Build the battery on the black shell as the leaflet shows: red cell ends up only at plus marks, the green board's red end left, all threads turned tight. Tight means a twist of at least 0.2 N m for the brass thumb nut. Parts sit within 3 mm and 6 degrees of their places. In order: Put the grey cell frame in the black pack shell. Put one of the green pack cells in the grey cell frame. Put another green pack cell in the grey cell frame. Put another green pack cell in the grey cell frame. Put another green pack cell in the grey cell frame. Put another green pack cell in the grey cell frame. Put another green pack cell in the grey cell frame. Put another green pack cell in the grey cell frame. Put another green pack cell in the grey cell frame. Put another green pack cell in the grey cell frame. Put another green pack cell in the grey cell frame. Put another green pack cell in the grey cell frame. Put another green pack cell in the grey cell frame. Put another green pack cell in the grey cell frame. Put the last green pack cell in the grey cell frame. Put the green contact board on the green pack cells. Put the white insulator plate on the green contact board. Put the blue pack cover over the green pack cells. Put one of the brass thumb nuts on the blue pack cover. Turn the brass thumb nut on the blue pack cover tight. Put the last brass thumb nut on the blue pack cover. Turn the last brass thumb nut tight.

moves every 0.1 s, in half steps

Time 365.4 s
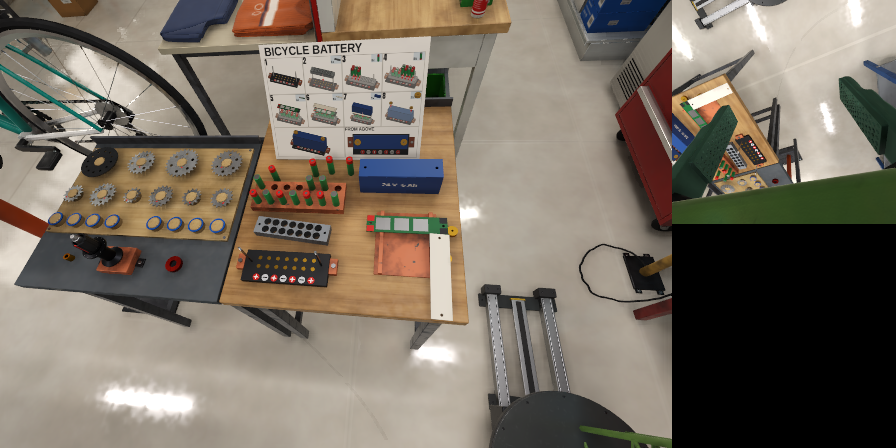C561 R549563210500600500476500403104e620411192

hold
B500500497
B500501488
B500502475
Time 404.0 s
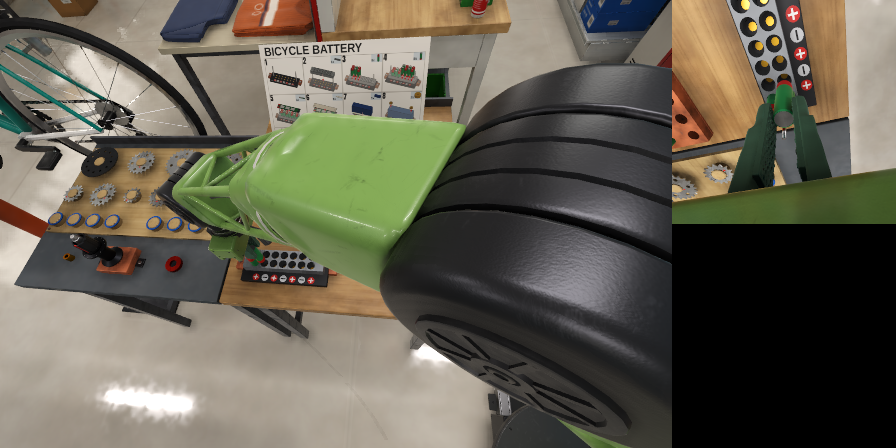C561 R436658317500600500489500401017e521538263

R499524502
R500510500
R500504500
R500502500
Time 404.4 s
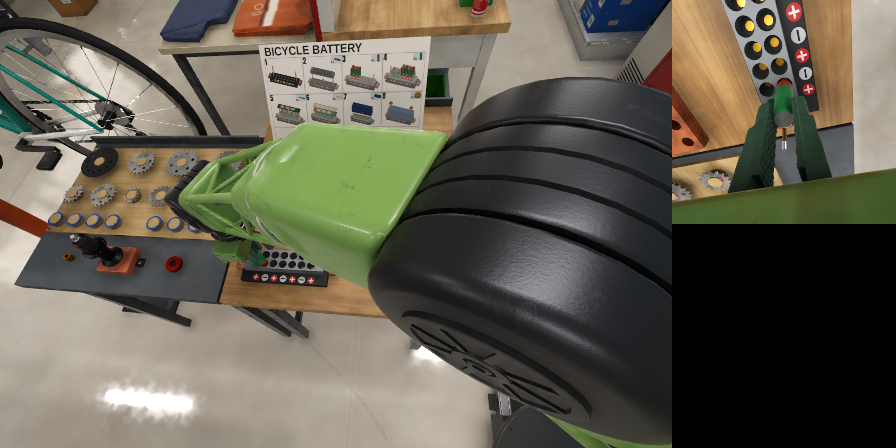C561 R436662318500600500489500401017e520540264

hold
hold
R500502500
hold
R500506500
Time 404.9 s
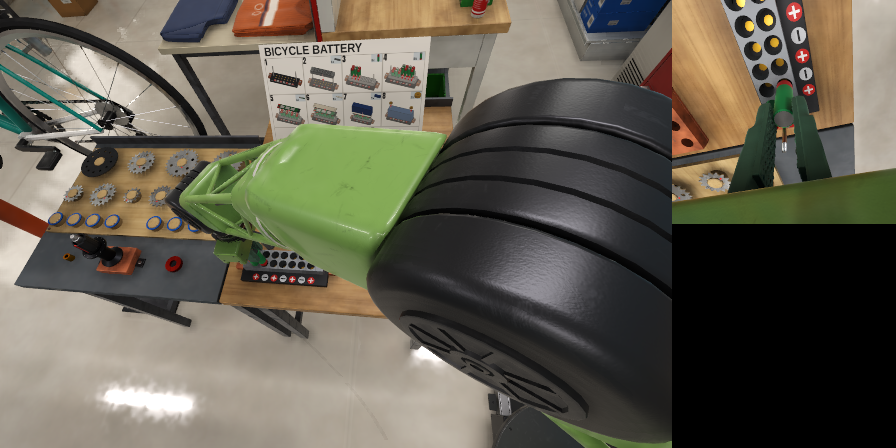C561 R436663318500600500489500401017e520540264

R500508500
R500512500
R501512498
R501510498
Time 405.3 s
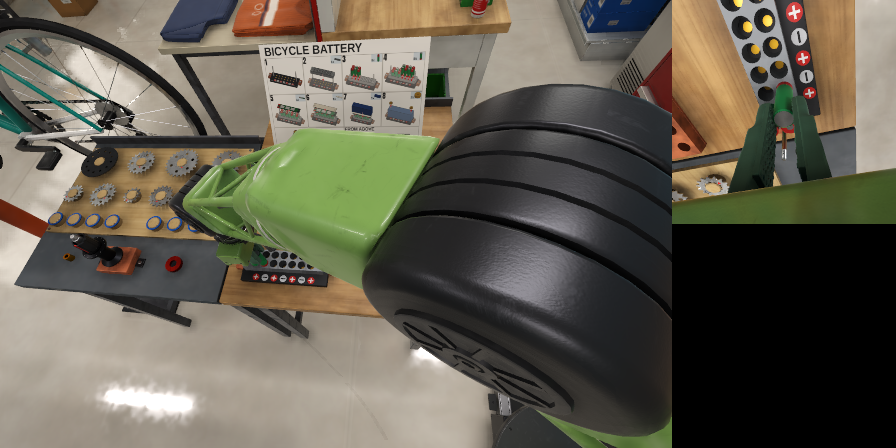C561 R436666317500600500489500401017e519541265

R500510500
R500510500
R500512500
R500510500
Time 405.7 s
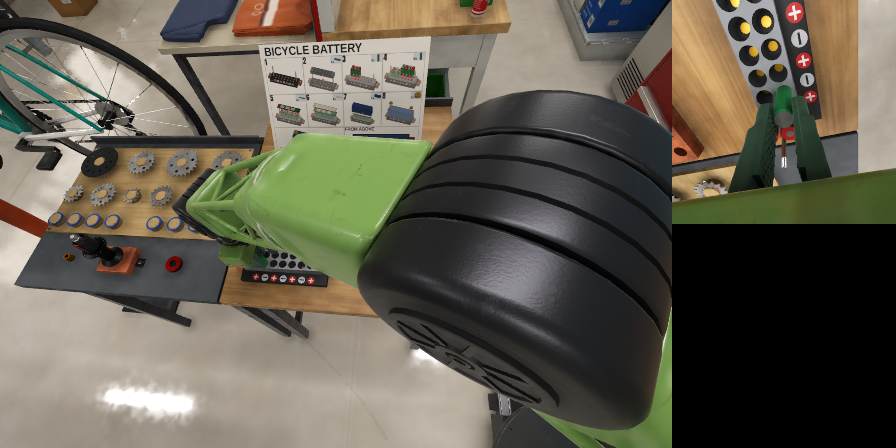C561 R436668317500600500489500401017e518542265

R499510502
R500510500
R500508500
R500504500
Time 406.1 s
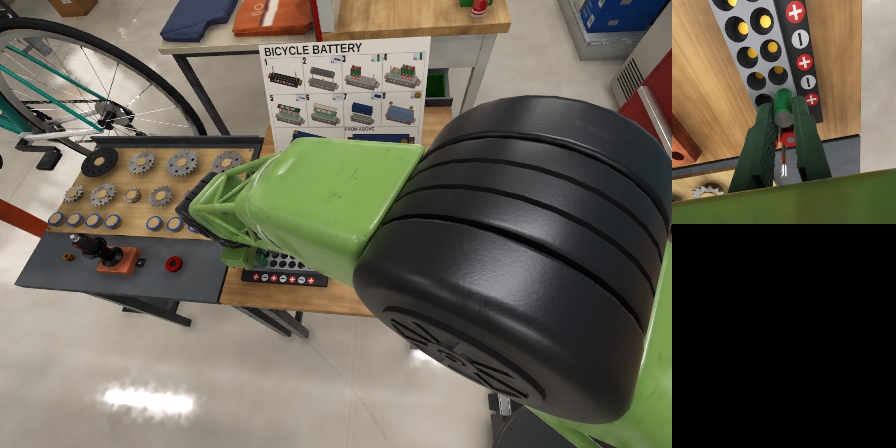C561 R436670318500600500489500401017e518543265

hold
hold
R500502500500500500510
R500502500500500500509
hold
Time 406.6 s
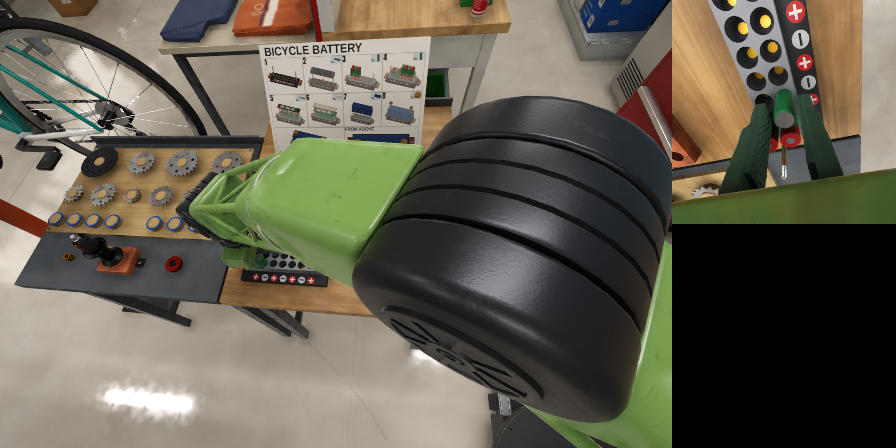C561 R436670318500600500489500401026e518543265

hold
R500494500
R500484500
R500464500
R501442503
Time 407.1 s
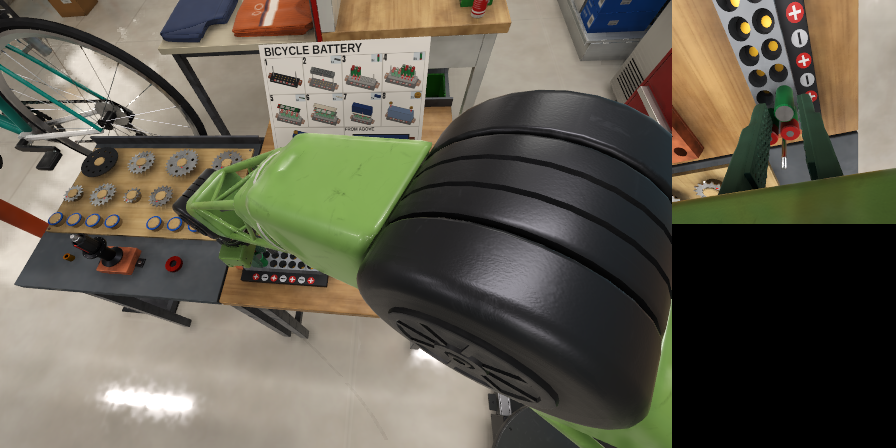C561 R436666318500600500489500401026e519541265

R508440520500500500504
R519460551
R528488577
R532508586
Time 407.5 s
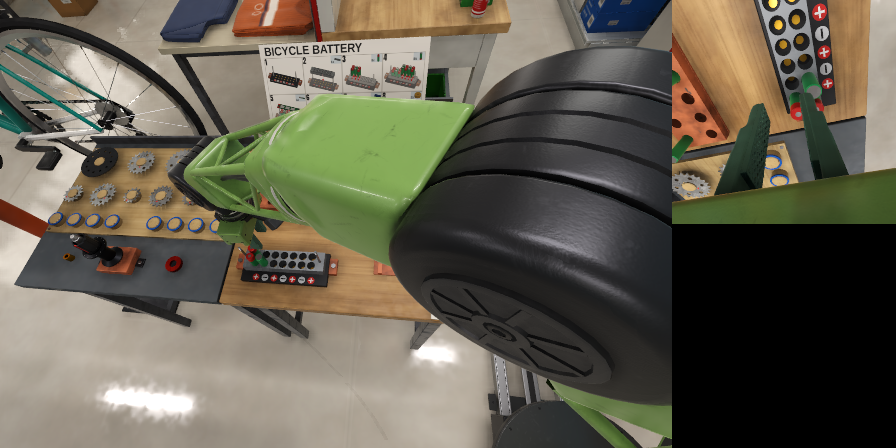C561 R439657325500600501489500401030e523539269

R534518590
R533522591
R534520590
R531520583
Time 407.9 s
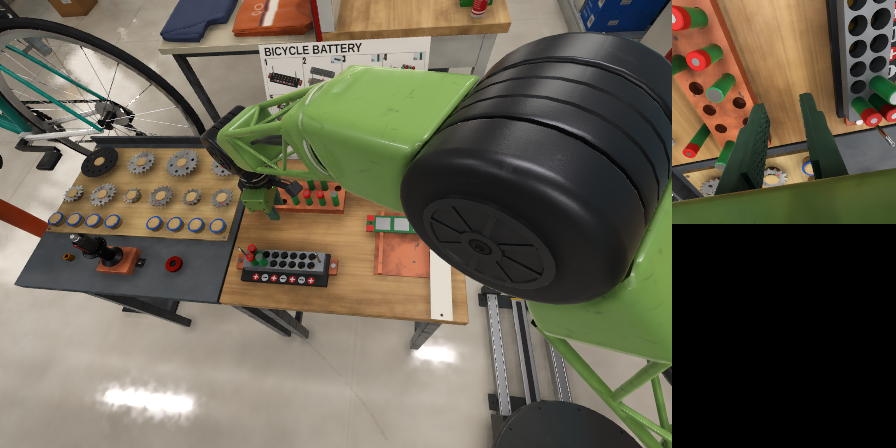C561 R447661347500600500489500401030e526545281

R526518573
R522514560
R516510544
R509506526
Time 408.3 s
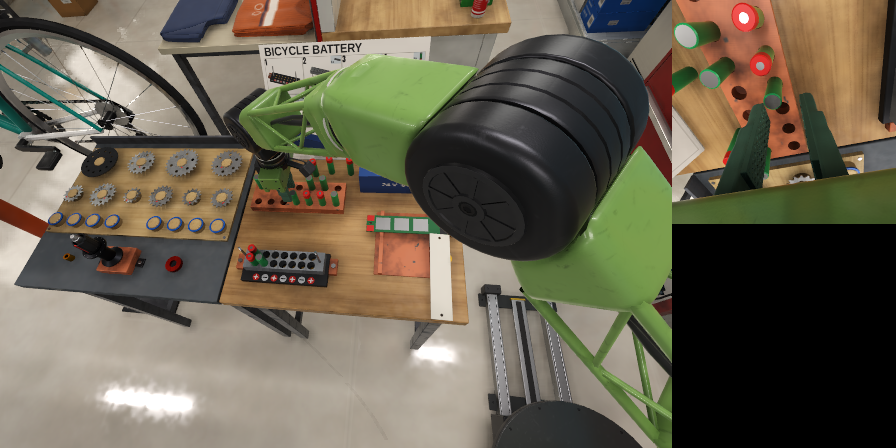C561 R452665360500600500489500401030e528551289

R504500512
R503502507
hold
hold
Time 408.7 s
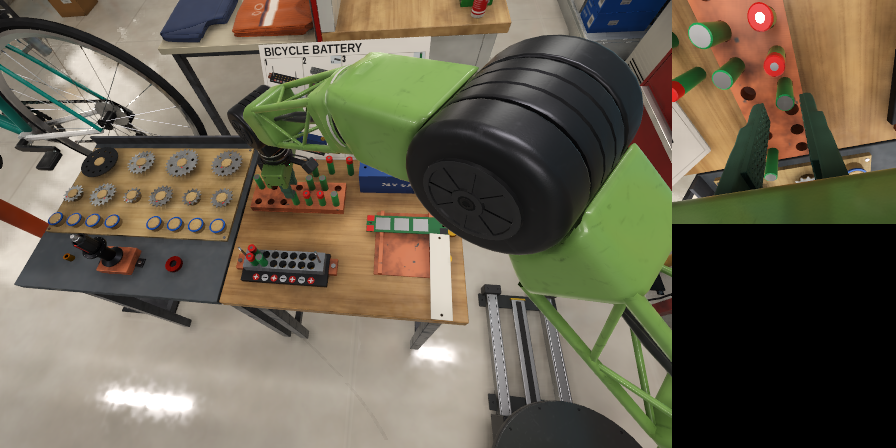C561 R453665362500600500489500401030e529552290

hold
R500506500
R500512500
R500520500
R498522499
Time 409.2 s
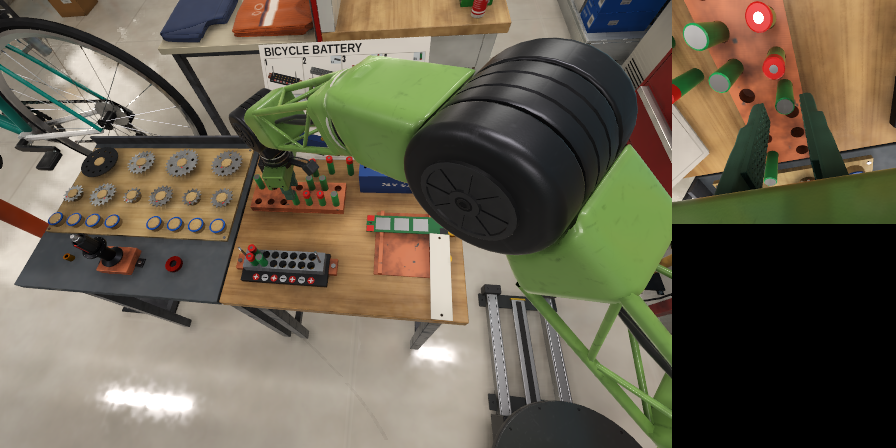C561 R453667362500600500489500401030e528553291

R498518499
R500512500
hold
R500502500
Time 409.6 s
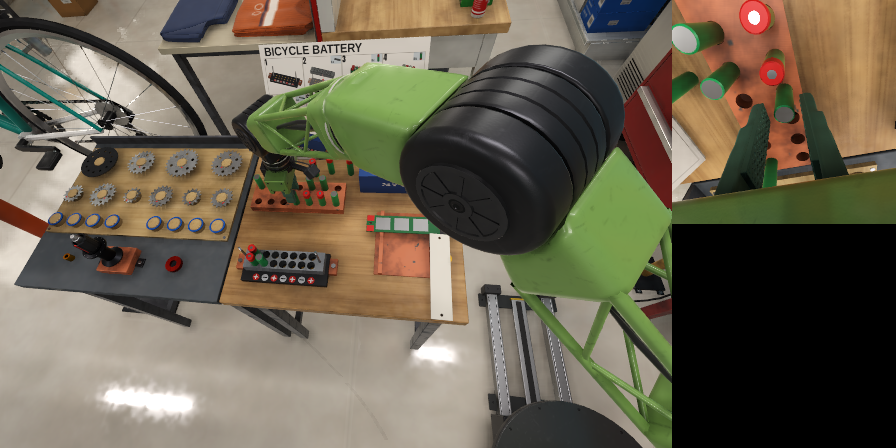C561 R453670362500600500489500401030e528554291

R500500500500500500479
hold
hold
hold
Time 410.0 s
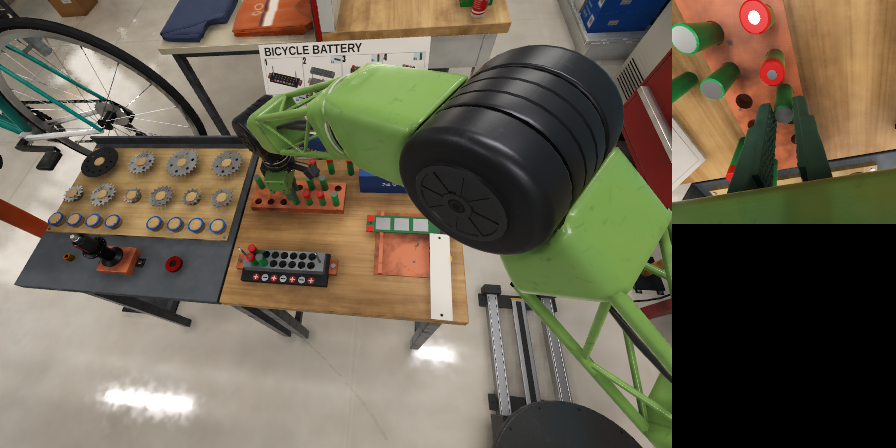C561 R453670362500600500489500401017e528554291

R500498500
R500488500
R500472500
R499446497
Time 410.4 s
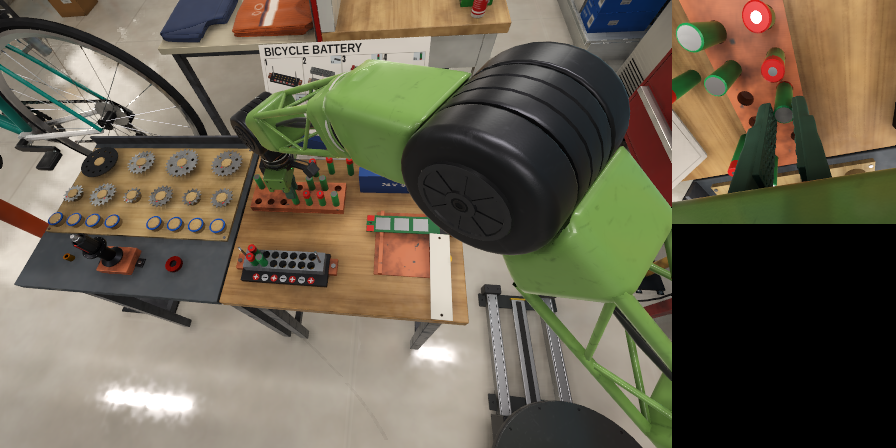C561 R453668362500600500489500401017e528553290

R497424491
R488418468
R476426443
R465452419
